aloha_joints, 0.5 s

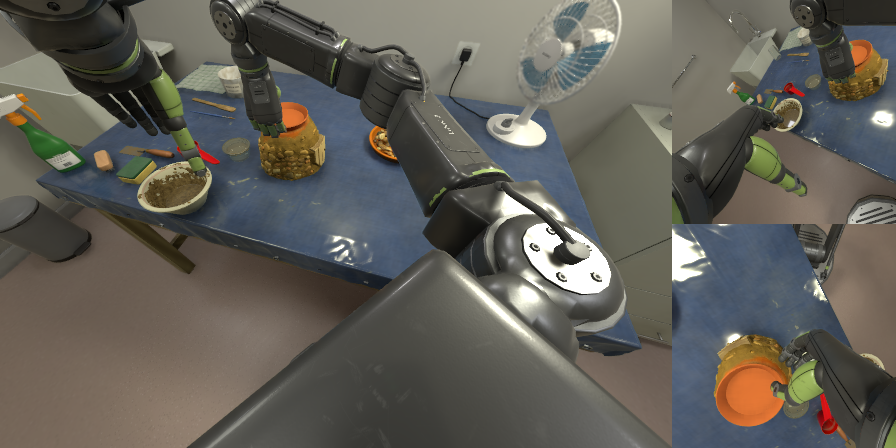R joints 91 28 -76 60 77 -103 -117, 618 -271 1010, 55 -40 -74, -64 37 -67, 32, tips 15 23 124, 21 71 125, 4 70 125, -12 71 122, -28 73 110. L joints 120 12 -84 102 84 -96 89, 422 -43 1149, 0 0 -100, -100 0 0, 96, tips 15 12 123, 21 -106 124, 4 -106 125, -13 -107 122, -28 -104 102. Torso joints 390. Camera 81 -45 1348, 45 -34 -82, -60 -80 0
[2.094, 0.205, -1.461, 1.772, 1.468, -1.678, 1.554, 1.00, 0.015, 0.012, 0.123, 0.021, -0.106, 0.124, 0.004, -0.106, 0.125, -0.013, -0.107, 0.122, -0.028, -0.104, 0.102, 1.593, 0.486, -1.320, 1.043, 1.344, -1.806, -2.050, 0.34, 0.015, 0.023, 0.124, 0.021, 0.071, 0.125, 0.004, 0.070, 0.125, -0.012, 0.071, 0.122, -0.028, 0.073, 0.110, 0.390]

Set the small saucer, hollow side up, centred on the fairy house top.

[2.095, 0.205, -1.460, 1.769, 1.469, -1.679, 1.552, 1.00, 0.015, 0.012, 0.123, 0.021, -0.106, 0.124, 0.004, -0.106, 0.125, -0.013, -0.107, 0.122, -0.028, -0.104, 0.102, 1.790, 0.675, -1.515, 1.383, 1.611, -1.840, -1.563, 0.34, 0.015, 0.023, 0.124, 0.021, 0.071, 0.125, 0.003, 0.070, 0.125, -0.012, 0.070, 0.122, -0.028, 0.073, 0.110, 0.389]
